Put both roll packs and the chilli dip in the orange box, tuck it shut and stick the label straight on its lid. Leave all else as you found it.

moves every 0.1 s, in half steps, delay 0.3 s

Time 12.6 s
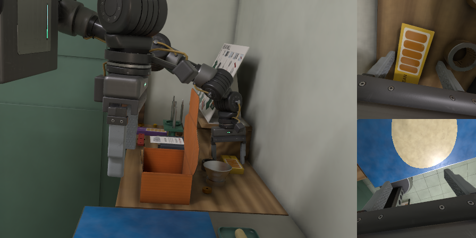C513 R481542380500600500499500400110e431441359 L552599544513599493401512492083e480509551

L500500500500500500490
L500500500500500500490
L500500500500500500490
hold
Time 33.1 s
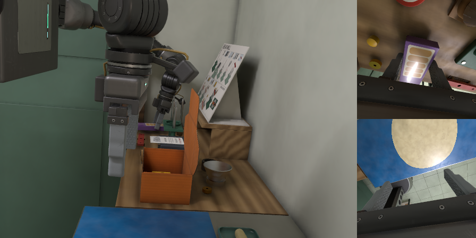C513 R481542381500600500499500400110e431441359 L482592633475597491522497402054e449489634

L509420469504466518500
L501430448507466517500e520454480
L493442419507468513500e509452489
L485454400505470509500e501452494
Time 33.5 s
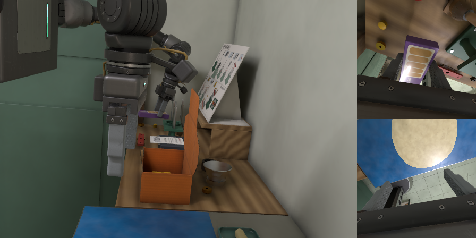C513 R481542381500600500499500400110e431441359 L483579632471595489535500406054e450484634

L480468388505472507500e496474502
L478476386504476504500e498484500
L478482384504478502500
L478486384502480500500
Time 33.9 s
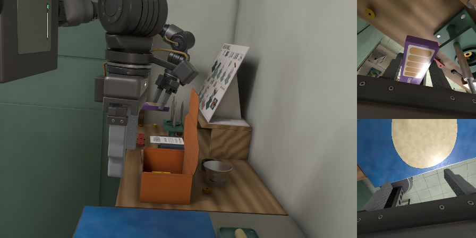C513 R481542380500600500499500400110e431441359 L481569616466593486554507416054e451475632

L478488384502480500500
L479490382502480500500
L481492380502478498500
L485492380502478498500e533502467
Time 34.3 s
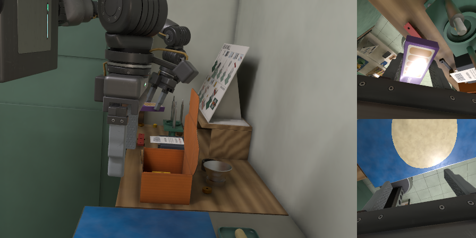C513 R481542381500600500499500400110e431441359 L477565591468593484567511426054e452474631

L491494379502476498500e542500454
L497496379502476498500
L501498380502474496500
L505500378502472496500
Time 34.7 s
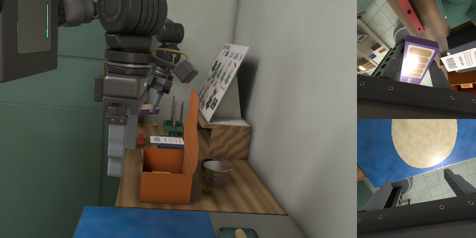C513 R481542381500600500499500400110e431441359 L474564570471594483576512436054e456474627

L513502381503470494500
L521504381503468494500
L531506382503466492500e548510410
L539506385503464492500e545506408
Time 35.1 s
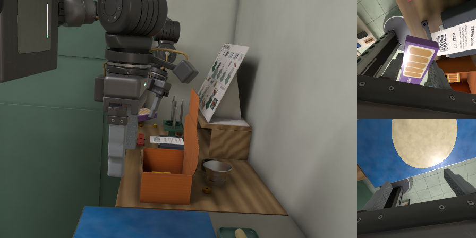C513 R481542381500600500499500400110e432441359 L474563547476595480586512451054e466476615

L544510390501462492500e538508411
L548512390499460490500
L552512392499460490500
L552514394497462490500
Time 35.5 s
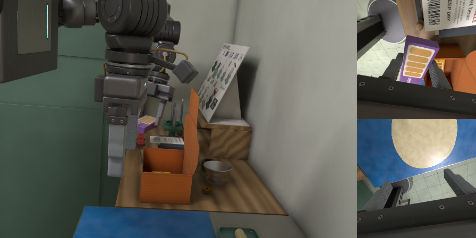C513 R481542380500600500499500400110e431441359 L481565524485596478596508473054e476478598

L549514408497466492500
L539514425497472494500
L524518456498482496500
L512524481
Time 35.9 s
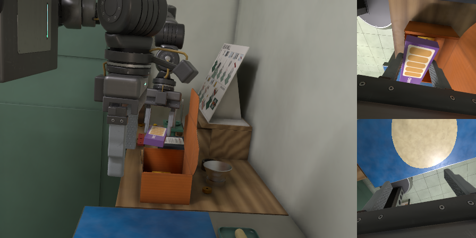C513 R481542381500600500499500400110e431441359 L490567504497597475600503498054e482481580

L504518496
hold
L500500502
hold
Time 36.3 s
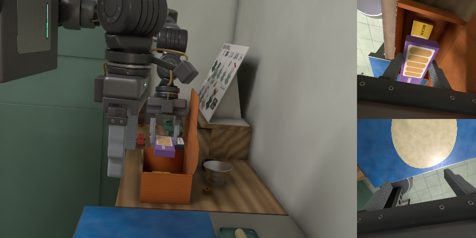C513 R481542380500600500499500400110e431441359 L495571495502597474600500509054e483485570

hold
L500528500
L502556500498498498500
L502574500
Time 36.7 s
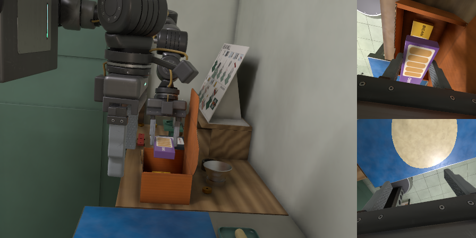C513 R481542380500600500499500400110e431441359 L495572495502597474600500509054e483486570

L502570500
L500562500500500500500
L498550500
L498538500
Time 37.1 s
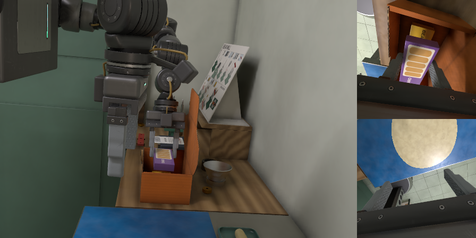C513 R481542381500600500499500400110e431441359 L495582495503596474600500510054e483493570

L500528500
L500516502
L500506502500500500511
hold
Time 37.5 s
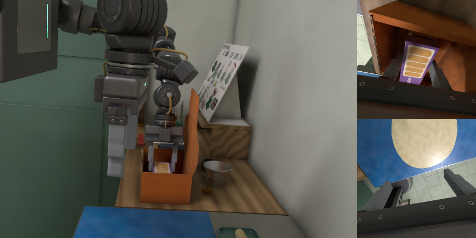C513 R481542380500600500499500400110e431441359 L495592495503596474600500510054e482500569

hold
hold
hold
hold
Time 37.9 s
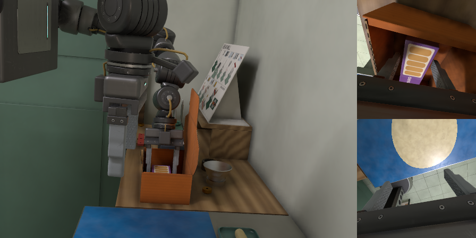C513 R481542381500600500499500400110e431441359 L495593495503596474600500510065e482502568

L500476500
L500450500
L500426500
L495424506
L489428527504496500500
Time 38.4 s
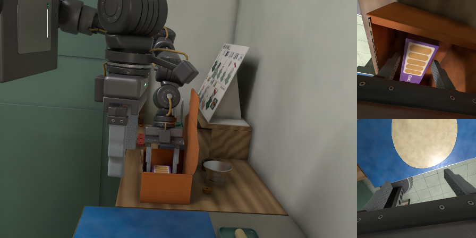C513 R481542381500600500499500400110e431441359 L495591495503596474600500510065e482501569

L479442552508490503503e498450540
L468454581512486503500e495454552
L463462601514482503500e490456565
L472464614516480503500
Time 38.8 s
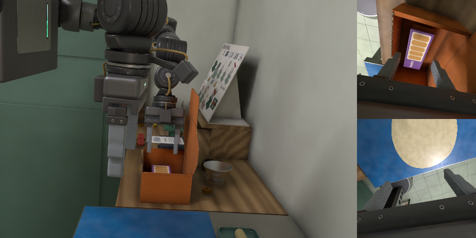C513 R481542380500600500499500400110e431441359 L494576498503597475599499511065e483492572

L489464618514480503505
L512466616512480503500
L532464613512480503500e471440572
L549462605510482503500e473438556
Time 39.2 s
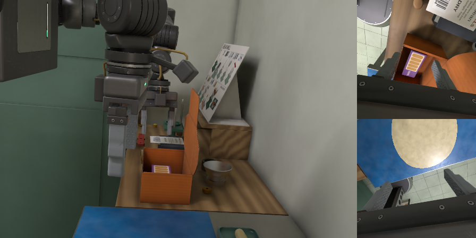C513 R481542381500600500499500400110e432441359 L488568518504599484597500523073e481483584

L561458600508484503504e471448554
L566460594506484503500e474456540
L570464593506484503500e478452526
L572462591506484501500e480458522
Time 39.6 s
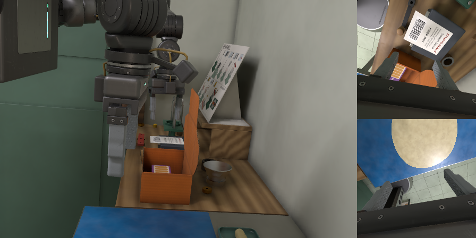C513 R481542381500600500499500400110e431441359 L495561539504600491593499536077e475473598

L570466591504484500504e482474522
L564472596504484500500e484484521
L557478604504482498500
L546488611504482498500
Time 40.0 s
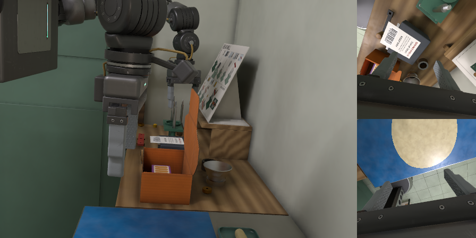C513 R481542381500600500499500400110e431441359 L508554557504600495589499545081e471465605

L534494616504480498500
L519504620504480500500
L507512619504478500500
L493522618504480500500e470512545
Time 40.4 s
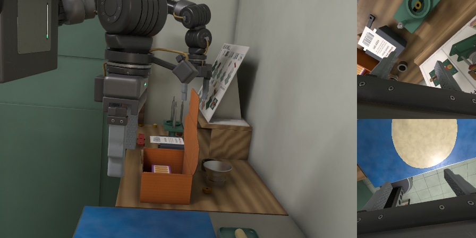C513 R481542380500600500499500400110e431441359 L519550577504600497583498555081e467463610

L483528617502480498500e465512549
L474532614502480498500
L468536612502480498500
L462540607502482500500
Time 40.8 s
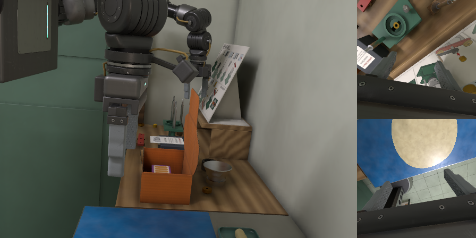C513 R481542381500600500499500400110e431441359 L520553601504600500575497566081e463465618

L462542607500482500500
L462542607500482500500
L462540605500482498500
L465538593502484498500
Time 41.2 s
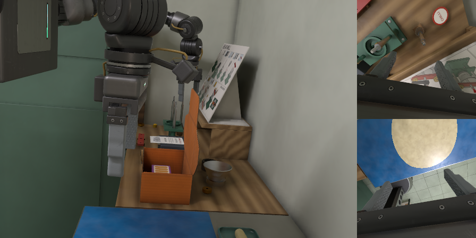C513 R481542381500600500499500400110e431441359 L513560622504600501566496575081e455470628

L473534574502486500500
L484532547
L494528522500496500500
L499520506
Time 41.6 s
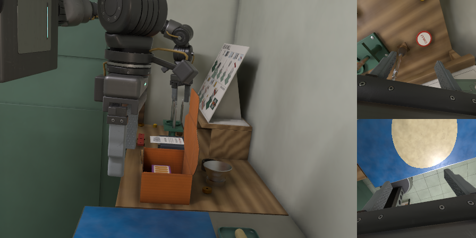C513 R481542381500600500499500400110e431441359 L507568642505600502556496582081e447475635

hold
hold
hold
hold
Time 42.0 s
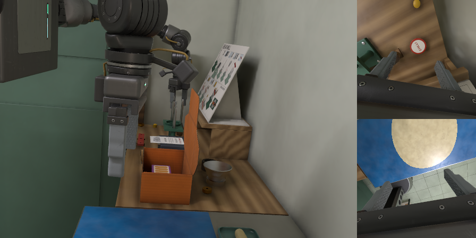C513 R481542380500600500499500400110e431441359 L505573646504600502554496584081e446479636

L502524498
L502552496500500500503
L502576496
L502584498500498500500
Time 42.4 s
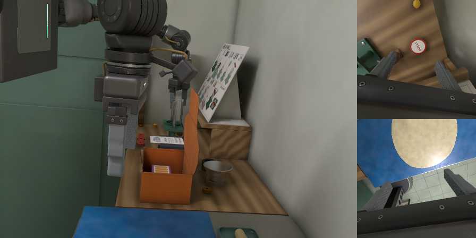C513 R481542381500600500499500400110e431441359 L505573646504600502554496584081e446479636

L502578498
L502566498
L502552500
L502542500
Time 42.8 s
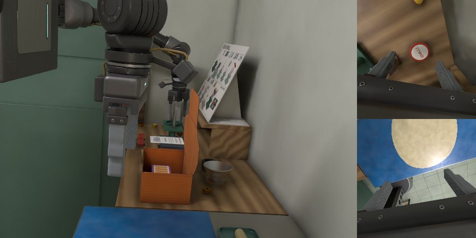C513 R481542381500600500499500400110e431441359 L506588646504600502554496584084e449487634

L502532502
L502526500
hold
hold
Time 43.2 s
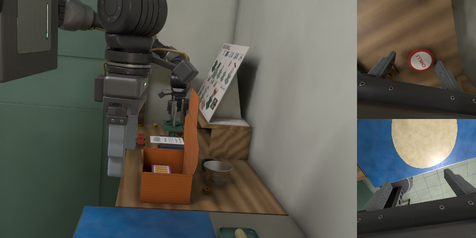C513 R481542381500600500499500400110e431441359 L506598646504600502553496584084e452494631

hold
L498500500500500500460
L500500500500500500460
L500500500500500500460
L500500500500500500460
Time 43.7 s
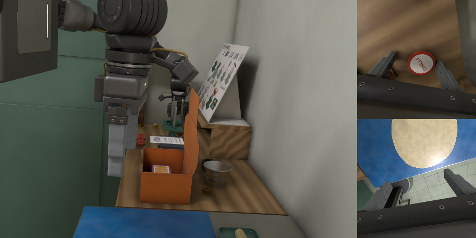C513 R481542381500600500499500400110e431441359 L506600646504600502554496584084e453497630

L500500500500500500460
L500500500500500500490
L500500500500500500490
L498500500500500500490
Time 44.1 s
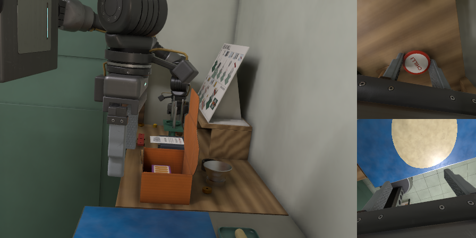C513 R481542381500600500499500400110e431441359 L506600646504600502554496584052e453497630

hold
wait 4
L500476500
L500450500
L500426500
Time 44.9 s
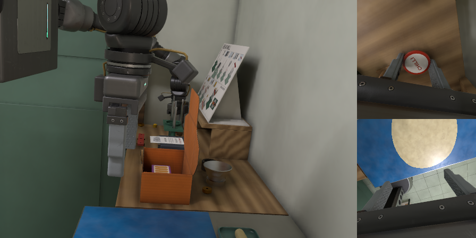C513 R481542381500600500499500400110e431441359 L506600646504600502554496584052e453497630

L494418497500500504500
L479414490501502514500
L462416478502504524500e511440495
L447424461503506530500
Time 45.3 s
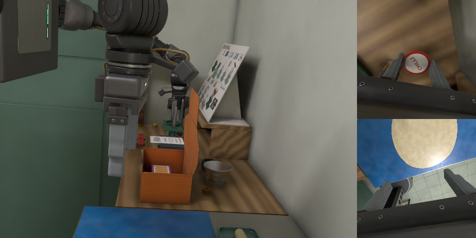C513 R481542381500600500499500400110e431441359 L506593646504600502554496584052e451492632

L439436442503504532500
L441454418504504526500
L447468401502502520500e507470491
L452480389501502514500e507472491
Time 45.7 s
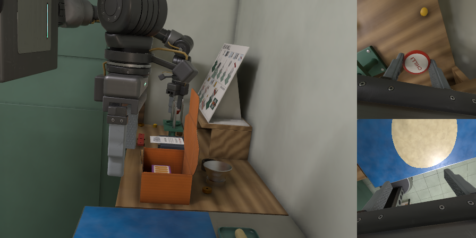C513 R481542381500600500499500400110e431441359 L500576642492600503555502583052e450481633

L456488386e514470483
L461494382499500506500e516476483
L463496382e524486474
L465500380e529496470
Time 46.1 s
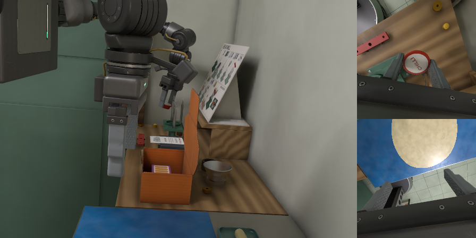C513 R481542381500600500499500400110e431441359 L490569624479598506556508582052e451474632

L467502380e533502465
L471502381498498502500e538504459
L473500379498498500500e543504450
L479502378
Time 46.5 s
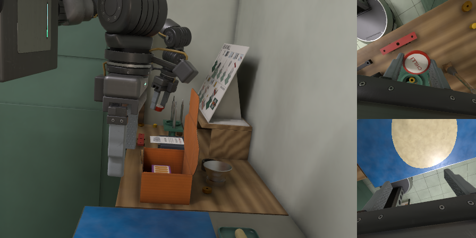C513 R481542381500600500499500400110e432441359 L482568599477597506556508582052e457471626

L481502376498498498500
L489502375498498496500
L493502375499498494500
L499502377499498494500e550506410
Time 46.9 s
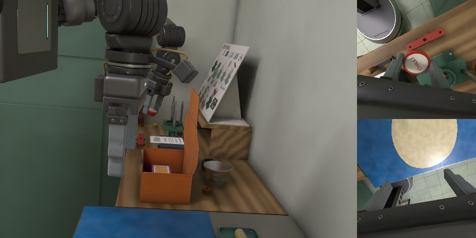C513 R481542381500600500499500400110e431441359 L477568576477597506556508583052e466472615

L507502378499496492500e547504404
L515502379499496492500e542500395
L521502379499496490500
L529500382499496488500
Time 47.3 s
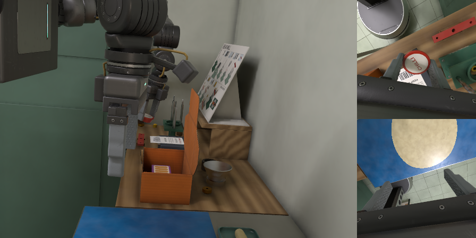C513 R481542381500600500499500400110e432441359 L476569555480598505555507583052e473473603

L535500385499496486500
L541502385497496486500
L543502385497496484500
L545502386497496484500e504500390
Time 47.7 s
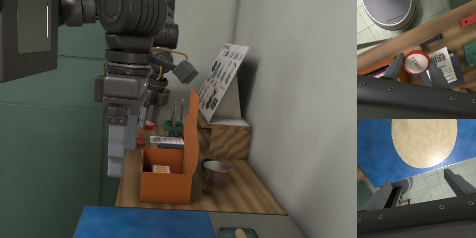C513 R481542380500600500499500400110e431441359 L481569528487599505552503585052e482474577

L544502388499496484500e498496389
L541504401499496486500
L533506421499498488500
L520514452
